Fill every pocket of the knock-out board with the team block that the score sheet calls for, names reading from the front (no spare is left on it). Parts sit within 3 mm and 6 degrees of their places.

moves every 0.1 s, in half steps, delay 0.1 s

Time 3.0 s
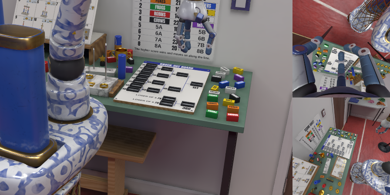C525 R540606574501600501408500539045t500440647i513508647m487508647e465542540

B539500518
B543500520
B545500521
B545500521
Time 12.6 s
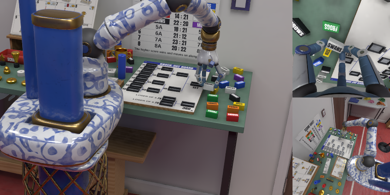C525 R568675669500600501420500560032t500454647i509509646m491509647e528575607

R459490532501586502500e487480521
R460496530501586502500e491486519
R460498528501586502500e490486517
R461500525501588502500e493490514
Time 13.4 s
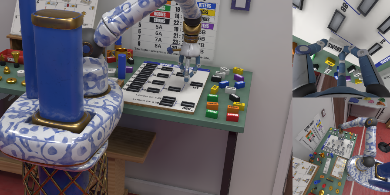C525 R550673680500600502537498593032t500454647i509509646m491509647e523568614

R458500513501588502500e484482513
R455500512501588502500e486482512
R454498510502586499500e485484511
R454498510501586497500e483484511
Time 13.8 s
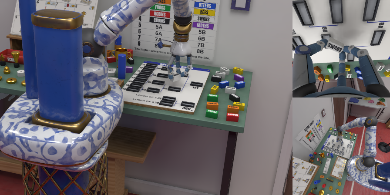C525 R541673682501600502586498551032t500454647i509509646m491509647e519564617

R452500509500588500500e486486512
R452502509500586500500e482484518
R453512507500576500500e486490519
R459520506500564500500e494498518
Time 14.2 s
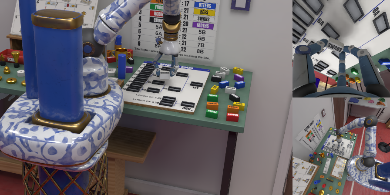C525 R530675684502600500600498492032t500454647i509509646m491509647e516561621

R474518504502542499500e502504510
R487512501500522500500e506506504
R494506500e504506500
hold
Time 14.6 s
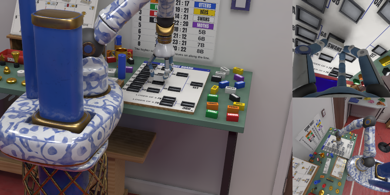C525 R526678685502600500596498471032t500454647i509509646m491509647e516562623

R500500500
hold
hold
R500502500502500499500
R497504499504500498500
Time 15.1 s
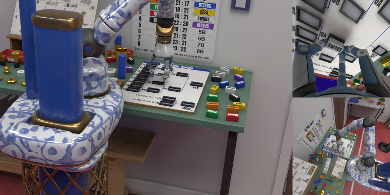C525 R526678685502600500596498471032t500454647i509509646m491509647e516562623

R497506499
R500508500
R501510502
R500510500e512512497
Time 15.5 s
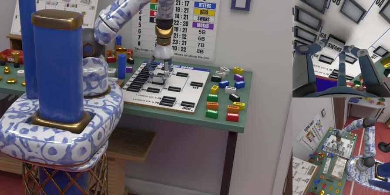C525 R526680685503600501596498471032t500454647i509509646m491509647e517563623

R500512500e517514493
R502510499e515514494
R500506500
hold
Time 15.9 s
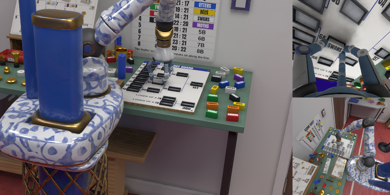C525 R526681685502600502596498471032t500454647i509509646m491509646e519565622

hold
Rt500490500i503501500m497502500
hold
Rt500490500m497501500
Rt500490499i503501500
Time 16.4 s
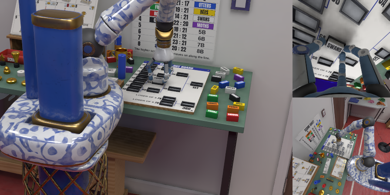C525 R526682685502600502596498471041t500445647i511510646m489511646e519566622

Ri501500500m500499500
Rt500496500i499500500
Rt500500501i499499500
Rt500501500m500499500
Rt500501500i500499500
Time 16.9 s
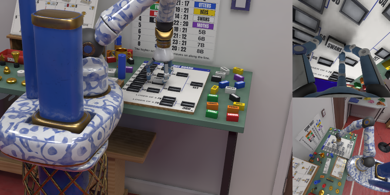C525 R526682685503600501596498471045t500439647i511510646m488510646e519565622

hold
hold
R504490498
R510480498500496500500
R527468497500486500500m500499500
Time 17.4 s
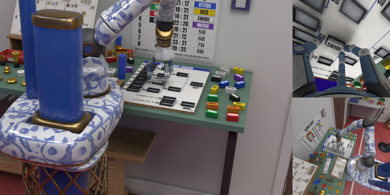C525 R527680684503600501596498472045t500439647i512509646m488509646e519565621

R547464498501470502500i501499500m499499500
R580476495499448503500t500501500m499499500
R610492493498428501500
R624500491498416501500i501499500
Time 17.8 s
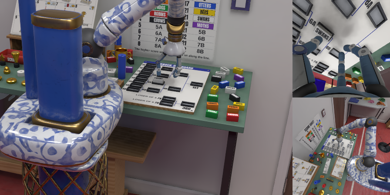C525 R544674684501600502600499508044t500440647i512508646m487508646e525571613

R627500493498412501500
R626500491500410500500
R622504490499412498500
R608512489498420496500
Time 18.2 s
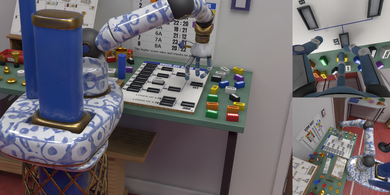C525 R567674682499600502579499562044t500440647i513508646m487508646e533584611

R589520491497434497500
R559518495499456498500
R530514498499476498500
R511508500498490496500
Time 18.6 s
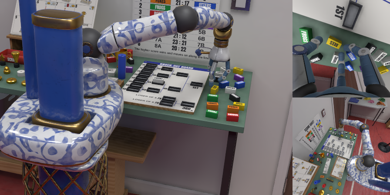C525 R584678680498600501545500589044t500440647i513508646m487508646e538598615

hold
hold
hold
R499508503500502500500
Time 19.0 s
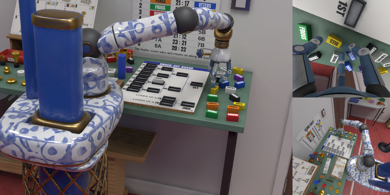C525 R585678680500600501544500590044t500440647i513508646m487508646e538598616

R499518503
R501524502502502499500
R500524500
R499518498
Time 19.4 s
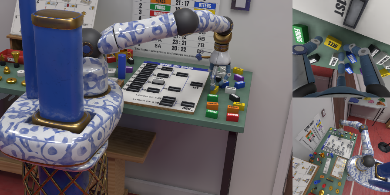C525 R585683681500600501545499589044t500440647i513508646m487508646e538600616

R500512500
hold
hold
hold
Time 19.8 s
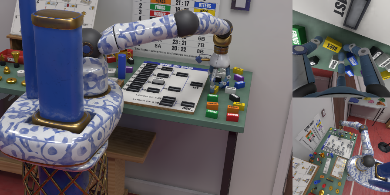C525 R585685681500600501546499589044t500440647i513508646m487508646e538601616

Rt500512500i495497499m504497499
hold
Rt500512500m504497499
Rt500511499i495497498m505497498
Rt500512499m505496498
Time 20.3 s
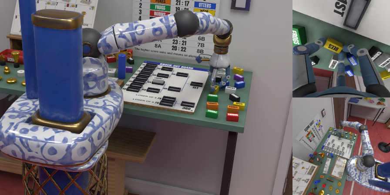C525 R585685681500600501546499589033t500450647i509507646m490507646e538601616

Ri496495498m504495498
Ri498495498m501495499
hold
Ri499495499m500494499
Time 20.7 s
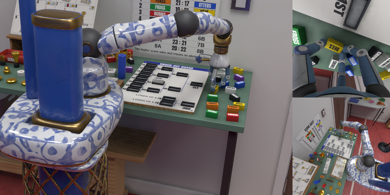C525 R585685681500600501546499589031t500452647i508507646m492507646e538601616

hold
hold
R494490502500496500500
R484480509500488500500
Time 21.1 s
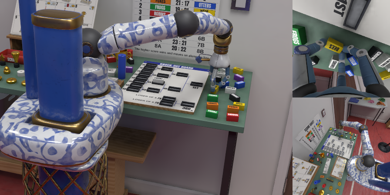C525 R585684681500600501545499589031t500452647i508507646m491507646e538600616

R463462520500470500500
R440448534499452498500
R416456544499436498500
R402472550498424501500
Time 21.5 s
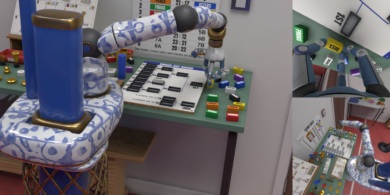C525 R577677685501600501526498597031t500452647i508507646m491507646e537595615

R398486551498418501500
R395496550500416500500
R395498548500416500500
R397498545501416502500
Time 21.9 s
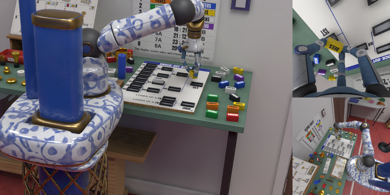C525 R555673695502600501467499594031t500452647i508507646m491507646e535590617

R400502542501418502500
R403504538501420502500
R414512534502430499500
R433520526502442499500
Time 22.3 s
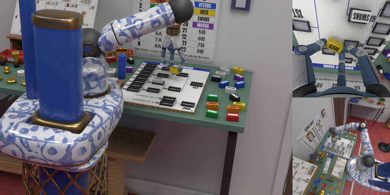C525 R533674704501600503418499557031t500452647i508507646m491507646e534591623

R458518518501462502500
R480512508501482502500e497500514
R493506503
hold
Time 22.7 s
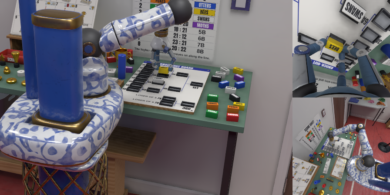C525 R523677708500600504404499529031t500452647i508507646m491507646e533592628

hold
hold
R500500500498500501500
R500502500499498503500
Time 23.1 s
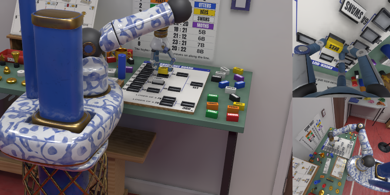C525 R522677708500600504405499530031t500452647i508507646m491507646e534592628

R500504500
R501508497
R499510498
R500510500
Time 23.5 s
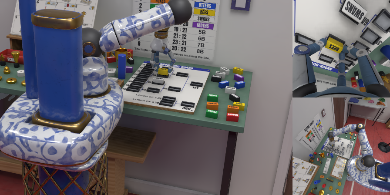C525 R522679708499600504404498529031t500452647i508507646m491507646e534593628

R500510500
R500512500e496496506
R500510500e494492507
hold
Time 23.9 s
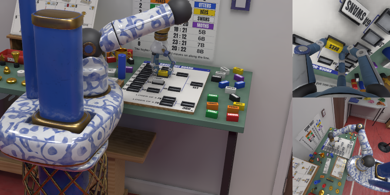C525 R523681708499600503404498529031t500452647i507507646m491507646e534593629

hold
Rt500490500i503502500m497502500
hold
Rt500490500
Rt500491499i503502500m497502500
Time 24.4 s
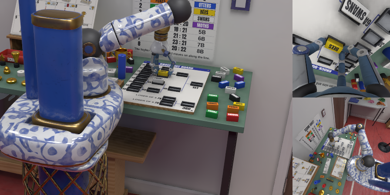C525 R522682708499600503404498529039t500443647i509508646m489508646e533593629

Rt500497500i503502500m499501500
Ri502500500m499500500
Rt500502500m499499500
Ri501498501
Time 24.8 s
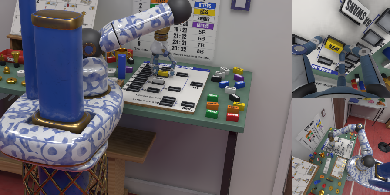C525 R522682708499600504404498529045t500440647i513509647m487509646e533593629

hold
Rm500499500
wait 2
R498490501
R497476499
R509458485
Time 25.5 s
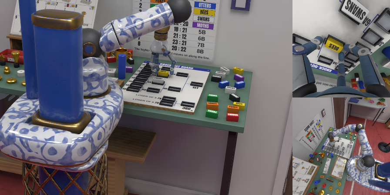C525 R522680708499600504404498529044t500440647i513508647m487508646e533592629

R524446468
R547458441498498501500
R566476420
R577490405498498501500
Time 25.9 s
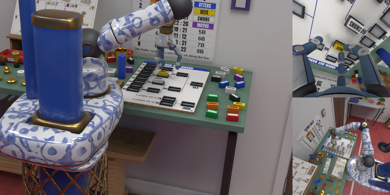C525 R532671697499600503404498528044t500440647i513508647m487508646e533586616

R581496399498496501500
R583500398
R583502398497498499500
R583500398497496499500
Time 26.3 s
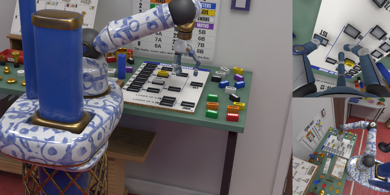C525 R550670675499600503403498526044t500440647i513508647m487508646e533586596

R583500398
R583500398497498499500
R583500398497498499500
R583504398497496499500
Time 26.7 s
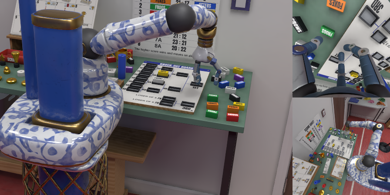C525 R566670656499600502403499524044t500440647i513508647m487508646e531588585

R582510401
R575524410499498498500
R562536424499498498500e499516483
R542532450
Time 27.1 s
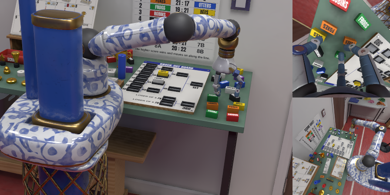C525 R585675634499600502402499521044t500440647i513508647m487508646e530594575

R522522476
R508512492
hold
R501498502
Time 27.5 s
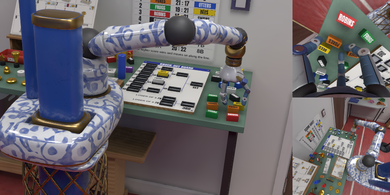C525 R588678630500600502402499521044t500440647i513508647m487508646e530595575

R501498502499500498500
R500500500
R498510501
R498518501
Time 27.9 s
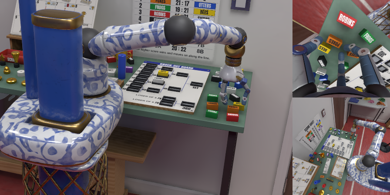C525 R588679630500600501402500521044t500440647i513508647m487508646e530595575

R501524502
R500524500e504498509
R500518500e503492512
R500510500e501492508
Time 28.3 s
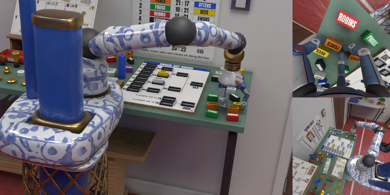C525 R588684630500600501402500521044t500440647i513508647m487508646e531596576

hold
hold
hold
Rt500512500i495497498m504497499
hold
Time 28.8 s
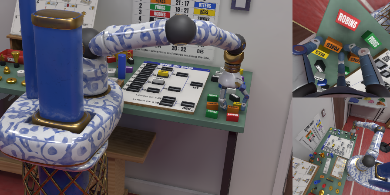C525 R588684630500600501402500521044t500441647i513508647m487508646e531595576

Rt500512500i495497498m504497499
Rt500511499i495497498m505497498
Rt500512499i496496498
Rm504496498
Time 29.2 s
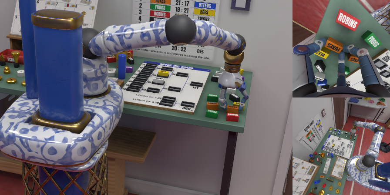C525 R588684630500600501402500521032t500450647i509507646m491507646e531595576

Ri499495499m502495499
Rt500509499m501494499
hold
Ri500495499m500495499
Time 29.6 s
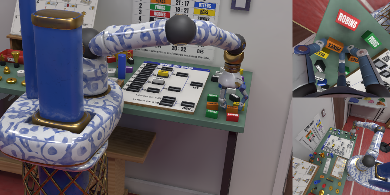C525 R588684630500600501402500521031t500452647i508507646m492507646e531595576

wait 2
R498488501
R494474502
R477456507
R455446512
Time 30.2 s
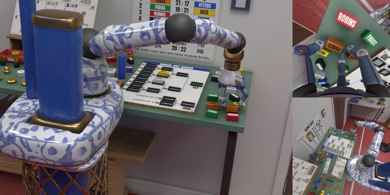C525 R587681631501600501402500521031t500452647i508507646m492507646e529592576

R420458522498504501500
R392478532
R375492537501504502500
R368498538501506502500
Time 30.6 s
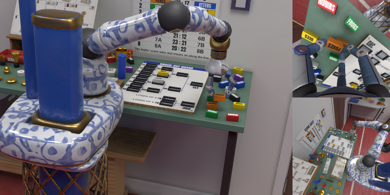C525 R571673635501600500403501523031t500452647i508507646m492507646e524583574

R366500538501506502500
R368502538501506502500
R380510535502506504500
R398518530502504504500
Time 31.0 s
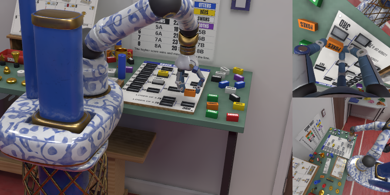C525 R540673644502600501404502528031t500452647i508507646m492507646e517570576

R432520520
R463516511
R484508504
hold
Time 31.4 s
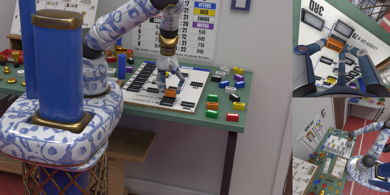C525 R527677647501600501404500529031t500452647i508507646m492507646e518569579

hold
hold
R500502500
R500504500501502502500
R501506502
